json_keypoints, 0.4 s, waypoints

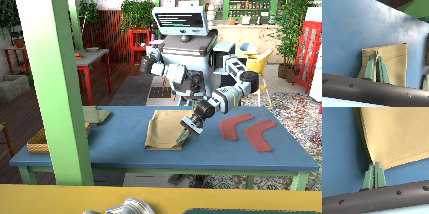R 247 137 33, 1 0 -100, 41 -91 0, 2. L 675 244 36, 50 -44 -74, 14 -81 57, 6. Base. Camera 1630 730 663, -79 -49 -38, -52 85 -2
{"right": {"points": [246.1, 136.6, 152.8, 242.4, 147.3, 32.8, 251.5, 127.0, 32.8]}, "left": {"points": [615.0, 297.3, 124.9, 677.1, 233.7, 43.2, 673.4, 254.9, 28.2]}, "base": [0.0, 0.0, 0.000]}

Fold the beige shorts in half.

{"right": {"points": [245.4, 138.4, 154.6, 232.1, 170.1, 34.6, 260.1, 107.8, 34.6]}, "left": {"points": [612.0, 300.5, 131.2, 677.4, 223.1, 59.4, 667.7, 275.2, 23.1]}}
